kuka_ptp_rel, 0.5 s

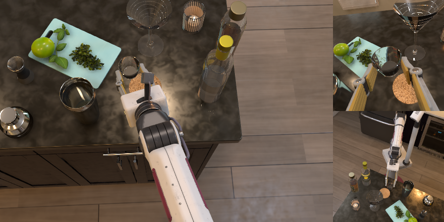R joints -61 4 106 1 12 -1, 322 551 1222, 40 74 -53, 88 -48 0, 51. Camera 62 210 2115, 26 21 -94, 68 -74 2

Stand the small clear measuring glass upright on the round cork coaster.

PTP_REL {A1 2.32, A2 3.84, A3 7.80, A4 0.19, A5 -12.05, A6 -0.55}
GRIP(41.9)
